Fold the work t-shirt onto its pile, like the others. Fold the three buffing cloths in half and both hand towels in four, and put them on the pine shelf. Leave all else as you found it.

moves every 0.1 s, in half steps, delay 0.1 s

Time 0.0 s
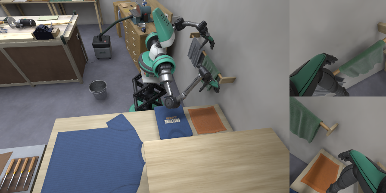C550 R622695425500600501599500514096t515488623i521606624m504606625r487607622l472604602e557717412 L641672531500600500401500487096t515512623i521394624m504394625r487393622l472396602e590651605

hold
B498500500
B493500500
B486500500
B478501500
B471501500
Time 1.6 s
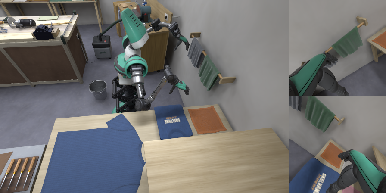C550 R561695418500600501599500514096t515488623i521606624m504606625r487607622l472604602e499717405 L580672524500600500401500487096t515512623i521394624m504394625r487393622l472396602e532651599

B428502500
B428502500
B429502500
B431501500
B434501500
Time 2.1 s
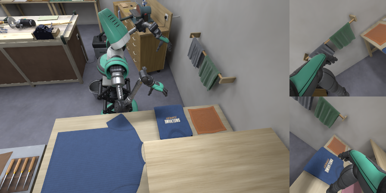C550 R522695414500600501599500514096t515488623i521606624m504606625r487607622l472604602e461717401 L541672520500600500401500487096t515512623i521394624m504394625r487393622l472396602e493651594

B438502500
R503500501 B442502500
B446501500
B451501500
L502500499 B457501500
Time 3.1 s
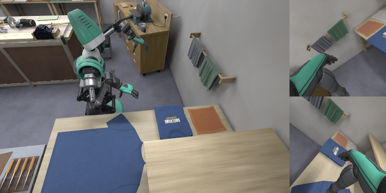C550 R473694408500600501599500514096t515488623i521606624m504606625r487607622l472604602e409717395 L492672515500600500401500487096t515512623i521394624m504394625r487393622l472396602e441651589

B498500498
B500500493
B500500487
B500500481
B500500474
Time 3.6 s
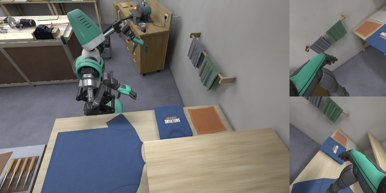C550 R469695406499600501599500511096t515488623i521606624m504606625r487607622l472604602e404717394 L491672511499600500401499489096t515512623i521394624m504394625r487393622l472396602e441651587

B500500467
B500500461
B500500456
B501500450
B501500444
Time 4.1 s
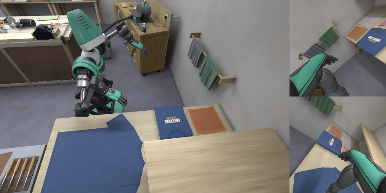C550 R453695393500600501600500497096t515488623i521606624m504606625r487607622l472604602e388717391 L490672494500600500400500504096t515512623i521394624m504394625r487393622l472396602e450651577

B500500439
B499500434
B500500430
B500500427
B500500423
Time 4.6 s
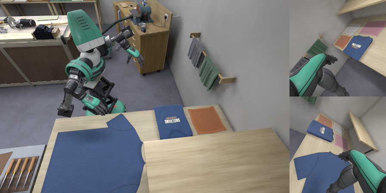C550 R421695377500600501596500472096t515488623i521606624m504606625r487607622l472604602e359717391 L481672467500600501404500528096t515512623i521394624m504394625r487393622l472396602e463651558

B500500421
B500500419
B500500417
B500500416
B500500416
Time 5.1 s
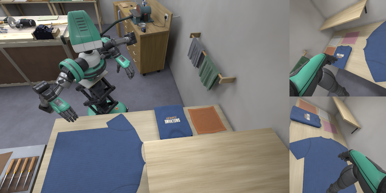C550 R378695369500600501583500444096t515488623i521606624m504606625r487607622l472604602e323717401 L462672436500600501417500556096t515512623i521394624m504394625r487393622l472396602e472651529

B500500416
B500500416
B500500417
B500500419
B500500422
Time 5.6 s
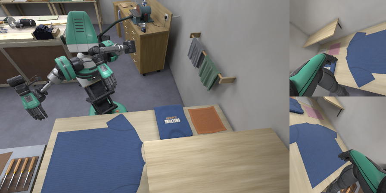C550 R332695375501600501562500421096t515488623i521606624m504606625r487607622l472604602e291717422 L434672412500600501439500579096t515512623i521394624m504394625r487393622l472396602e472651497

B500500425
B500500428
B500500432
B500500436
B500500441
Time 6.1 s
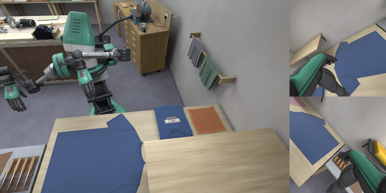C550 R297695392501600501538500407096t515488623i521606624m504606625r487607622l472604602e269717449 L404672400500600501463500593096t515512623i521394624m504394625r487393622l472396602e464651470

B500500446
B500500451
B500500457
B500500464
B500500470
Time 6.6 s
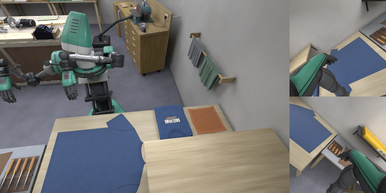C550 R275695409501600500520500402096t515488623i521606624m504606625r487607622l472604602e258717471 L382672396500600500481500598096t515512623i521394624m504394625r487393622l472396602e454651453

B500500476
B500500482
B500500489
hold
hold
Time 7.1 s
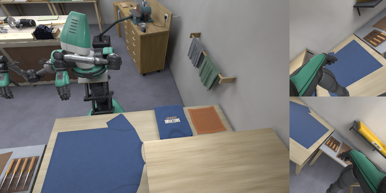C550 R268695416501600500513500401096t515488623i521606624m504606625r487607622l472604602e255717481 L374672396501600500488500599096t515512623i521394624m504394625r487393622l472396602e449651447

hold
R501492502 L501492502
R499476503e500482500 L499476503e498476508
R499460503e503466501 L499458506e497458514
R499452503e502456503 L499450506e497448514
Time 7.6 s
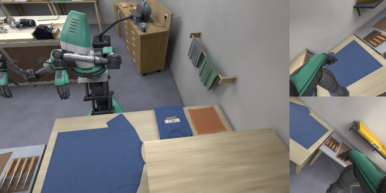C550 R268691416501600500513500401096t515488623i521606624m504606625r487607622l472604602e255715481 L374668396500600500488500599096t515512623i521394624m504394625r487393622l472396602e448649447

R499456503e502458503 L501458502e498454511
R502464499e505464504 L501466497e499458510
R502482496e505478504 L501482494e500472507
R499496496 L501496494
hold
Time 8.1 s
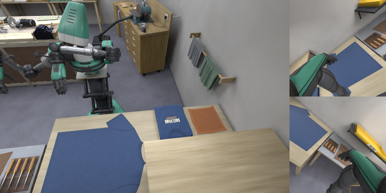C550 R268682416501600500513500401096t515488623i521606624m504606625r487607622l472604602e256704481 L374660396501600500487500599096t515512623i521394624m504394625r487393622l472396602e448637451

hold
hold
R501498502
L499500503
L494504502502502503500
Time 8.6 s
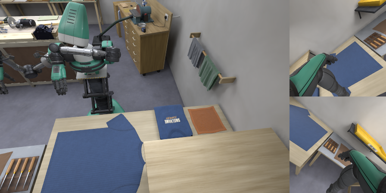C550 R268682416501600500513500401096t515488623i521606624m504606625r487607622l472604602e256705481 L374660396500600500487500599096t515512623i521394624m504394625r487393622l472396602e448637451

L487510502504504509500
L476516504505506516500
L465524509509508521500e503518491
L453528516514510529500e508524490
L445530522517512537500e511532488
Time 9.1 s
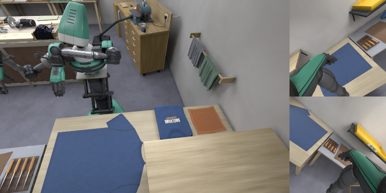C550 R268682416501600500513500401096t515488623i521606624m504606625r487607622l472604602e256705481 L367664398487599507493492600096t515512623i521394624m504394625r487393622l472396602e448641449

L437530527521512543500e515542486
L429526534526512550500e515546486
L425518542531512558500e517552486
L426506548537508564500e520562487
L429488552543504570500e519566490
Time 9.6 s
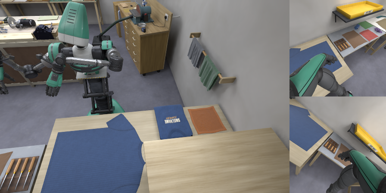C550 R268682416501600500513500401096t515488623i521606624m504606625r487607622l472604602e256705482 L347670408447579532513471595096t515512623i521394624m504394625r487393622l472396602e452652445

L437474551551502574500e522572493
L450454545556498578500e518576495
L466440532563494581500e519582500
L487428516571490583500e520584506
L511420495576488584500e523586513
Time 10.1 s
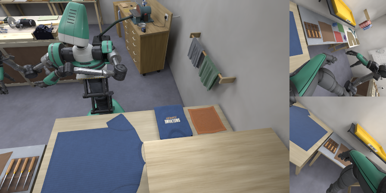C550 R268682416501600500513500401096t515488623i521606624m504606625r487607622l472604602e256705481 L331656420414503552542446573096t515512623i521394624m504394625r487393622l472396602e457671444

L536426471581484583500e522588519
L559440447587480582500e519590526
L580460426591478581500e518592531
L601486410593478580500
L614514397600478580500
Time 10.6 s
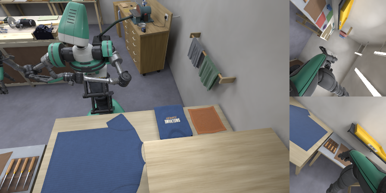C550 R268682416501600500513500401096t515488623i521606624m504606625r487607622l472604602e256705481 L347637405442418502575448539096t515512623i521394624m504394625r487393622l472396602e462693449

L620538391610482584500
L620568395616486589500
L617600409614488593500e499560539
L610628428609484593500e499552539
L600648451602480591500e501546538
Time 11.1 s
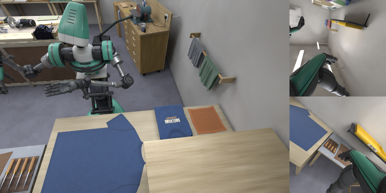C550 R268682416501600500513500401096t515488623i521606624m504606625r487607622l472604602e256705481 L382656375513446417598494519096t515512623i521394624m504394625r487393622l472396602e465711459

L588660478598476587500e501542538
L585666502594470584500e503540541
L597668520589462585500e511538550
L614660535583456582500e524532563
L622642547572452577500e533524569
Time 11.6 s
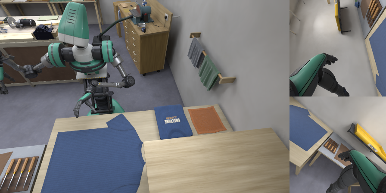C550 R268682416501600500513500401096t515488623i521606624m504606625r487607622l472604602e256705481 L409704374539550422572536559096t515512623i521394624m504394625r487393622l472396602e467722472

L614620557564450568500e535514568
L598600565556450559500e533508562
L580580567546452549500e529502555
L566564564541456540500e525500548
L554548558534462533500e522496541
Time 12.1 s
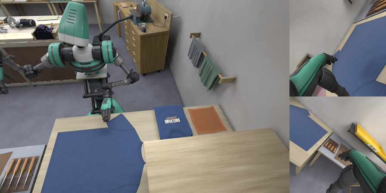C550 R268682416501600500513500401096t515488623i521606624m504606625r487607622l472604602e256705481 L435735392518595475517522596096t515512623i521394624m504394625r487393622l472396602e476726490

L543536551528468527500e517494534
L533526543523474521500e515494526
L524518532516482513500e509494518
L515510519510488508500e507498510
L507504510507494503500
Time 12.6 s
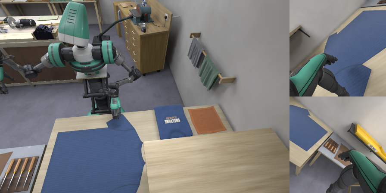C550 R268682416501600500513500401096t515488623i521606624m504606625r487607622l472604602e256705481 L443743405501600498490502600096t515512623i521394624m504394625r487393622l472396602e481725499

hold
hold
hold
hold
R514506488t500501500i500499500m500499500r500499500e496494508 Lt500499500i500501500m500501500r500501500l500501500
R531516475t500502501i500498501m500497500r500497500l500498501e490486518 Lt500498501i500502501m500503500r500503500l500502501
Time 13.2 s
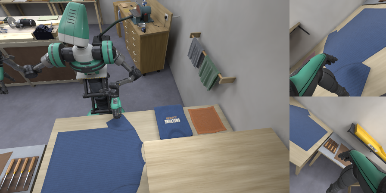C550 R268682416501600500513500401096t515488623i521606624m504606625r487607622l472604602e256705481 L444743406500600500489500599096t515512623i521394624m504394625r487393622l472396602e481724499

R550528460t500508502i500495501m500496500e485476524 Lt500492502i500505501m500504500
R563538449t500503501i500497501m500498500r500498500e487476513 L502502499t500497501i500503501m500502500r500502500
R565546446m500498500r500498500l500499501e491480501 Lm500502500r500502500l500502501
R565548446t500501500i500498500m500497500r500498500l500501500 L500502500t500499500i500502500m500503500r500503500l500500501
R565550446t500504501m500499500r500497500l500498501 L500502500t500496501m500501500r500503500l500502501
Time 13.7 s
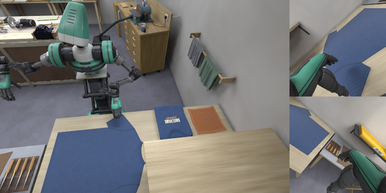C550 R282690405501600501513501401095t515493624i521602625m504603625r488603622l472602603e253699485 L444744406500600500489500599095t515507624i521398625m504397625r488397622l472398603e481724500

R563552447t500510502i500495501m500498500r500496500l500496502 L500504500t500490502i500505501m500502500r500504500l500504502
R563554449t500501500i500499500m500499500l500498501 L500506500t500499500i500501500m500501500l500501500
R559554452t500506501i500497501m500497500r500496500l500498501 L500506500t500494501i500503501m500503500r500504500l500501501
R545546463497502499500t500496498i500501499r500498500 L500506500t500504498i500499499r500502500
R528536474t500498500i500501500m500499500r500498500e496376501 L500504500t500502500i500499500m500501500r500502500
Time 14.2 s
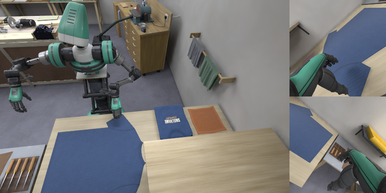C550 R299705391500600502513501401085t515498626i521597626m504600625r488598622l472597606e249683481 L444745406500600500489500599085t515502626i521403626m504400625r488402622l473403606e481725500

R525530476t500510501i500495501m500496501e510368493 L500504500t500490501i500505501m500504501
R530530476t500500499i500499500m500498500r500498500l500499500e521396477 L501504502t500500499i500501500m500502500r500502500
R538542470t500499499i500498499m500495500r500497500 L500508500t500501499i500502499m500504500r500503500l500502501
R547556462t500496499i500500499r500497500l500498501 L499508498t500504499i500500499m500504500r500503500
R549570458t500502500i500498500m500496500r500497500 L500512500t500498499i500503499m500505500r500503500l500502501
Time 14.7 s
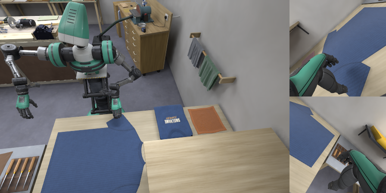C550 R307715385500600501512501401080t515500625i521595626m504595625r488595622l473593608e253653476 L444746406500600500489500599080t515500625i521405626m504404625r488405621l472404606e481725501

R550574460t500503500i500496500m500496500r500497500l499500500 L502514499t500497500i500504500m500504500r500503500l500503501
R548578464m500496500r500496500l500498501 L500516500i500505500m500504500r500504500l500504501
R545580466t500502500i500497500m500496500r500496500l500497501 L498516501i500501500m500501500r500504500l500504501
R543580467i500496500m500496500r500496500l500497501 L500518500t500491500i500505500m500502499r500504500l500503501
R540582469t500503500i500496500m500496500r500496500l500497501 L500520500498498501500t500499500i500503500m500503500l500503501
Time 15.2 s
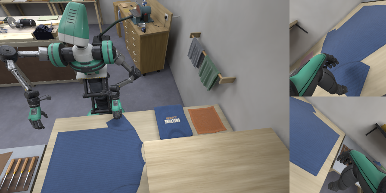C550 R320736375500600501511501401072t515502625i521590626m504589625r488589622l472591609e268646455 L444751406500600500489500599073t515498625i521410625m504411626r488411621l472409608e480726502

R536586474i500496500m500497500r500497500l500497500 L500524500t500498499i500505500m500505500r500503500l500503501
R532588476i500497500m500498500 L500528500t500498499l500502500
R526586478t500501500 L500546500
R521586481t500502500e544546457 L499570498t500497500i500502500m500502500e494506509
R516574487497500499500e559520459 L500574500i500501500m499500500e489512517
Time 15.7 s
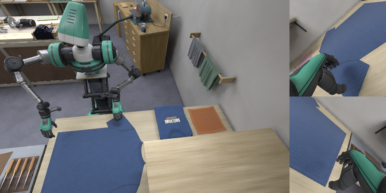C550 R329759368500600501511501401065t515505625i521585626m504585625r488585622l473587609e280657439 L444759405500600500488500599062t515492624i521415625m504415625r488415621l472413609e479727505

R510552493e558500469 L503560501m499500500
R505526497t500502500e540498481 L501536502i500499500m500499500
Re513500494
hold
Rt500503500i500498500m500498500
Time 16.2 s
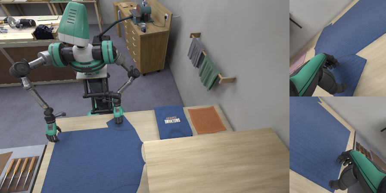C550 R331772366500600500511500401062t515508625i521585626m504585625r488585622l472587609e291659432 L444772405500600500488500599060t515491624i521416625m504416625r488415621l472413609e477729507

Rt500498500i500500499m500499500
Rt500499500i500500499
Rt500498499i500501500m500501500
Ri500499501m500500499
Rt500507500i500495501m500498500
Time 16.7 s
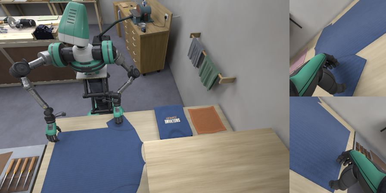C550 R331772366500600500511500401062t515507625i521585625m504584625r488585622l472587609e291659432 L444772406500600500488500599060t515491624i521416625m504415625r488415621l472413609e477729508

Rt500502500i501500500m500501500
Ri500502500m500501500
hold
hold
hold
R500478500 L500500500
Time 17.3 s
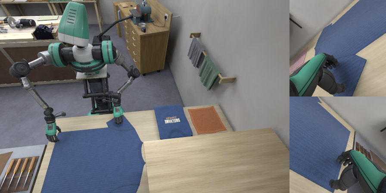C550 R331772366500600500511500401060t515509624i521584626m504584625r488585622l472587609e291659432 L444772406500600500488500599060t515491624i521416625m504415625r488415621l472413609e477729508

R500456500e489472512
R500444500e480470518
R500448500e479474519
R500468500e484486513
R500490500e495498503
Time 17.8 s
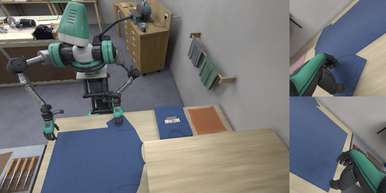C550 R331761366500600500511500401060t515509624i521585626m504584625r488585622l472587609e287653435 L444772406500600500488500599060t515491624i521416625m504415625r488415621l472413609e477729507

Re500500500
hold
hold
R496498501
R487490499498500501500
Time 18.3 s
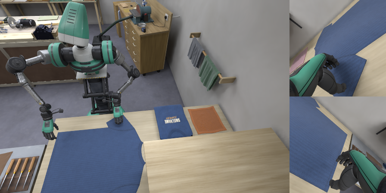C550 R331760366500600500511500401060t515509624i521585626m504584625r488585622l472587609e287653436 L444772405500600500488500599060t515491624i521416625m504415625r488415621l472413609e477729507

R476482496497502502500
R463474495496502505500
R452466496494502506500
R444460498494504506500e466480532
R436454501496506508500e460480538
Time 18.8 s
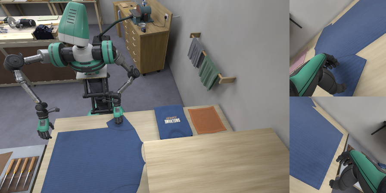C550 R323754365497600497510497401060t515509624i521585626m504584625r488585622l472587609e282650439 L444772406500600500488500599060t515491624i521416625m504415625r488415621l472413609e477729508

R430450506497506507500e456480546
R430446510496504505500e451482553
R431450519496504505500e450488559
R437450524497504502500e449494565
R446456531498502501500e447506568
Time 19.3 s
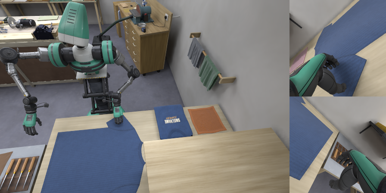C550 R305741367492599492506493400060t515509624i521585626m504584625r488585622l472587609e269645453 L444772406500600500488500599060t515491624i521416625m504415625r488415621l472413609e477729507

R461460535499500498500e448518570
R475466538499498496500e450532569
R484472537499500491500e453546567
R489478534500508486500e458560561
R489490527502514482500e465582552
